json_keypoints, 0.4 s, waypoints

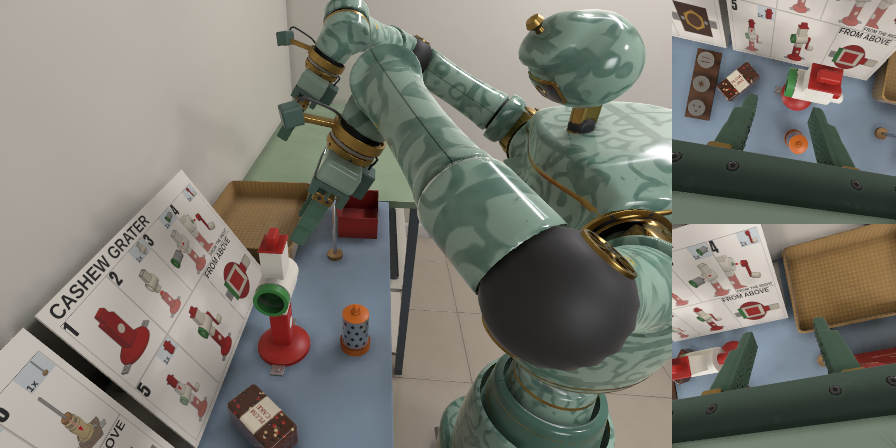R 596 -92 1175, 53 2 -85, 2 -100 -1, 60. L 514 191 1139, 50 2 -87, 1 -100 -2, 54. Base. Camera 412 663 1436, 10 -84 -53, -99 -12 -1
{"right": {"points": [532.0, -94.2, 1276.3, 595.3, -52.4, 1175.1, 596.8, -131.9, 1174.5]}, "left": {"points": [454.9, 188.3, 1242.7, 514.9, 154.0, 1137.8, 514.1, 227.8, 1139.2]}, "base": [0.0, 0.0, 0.000]}

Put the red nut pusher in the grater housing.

{"done": true}
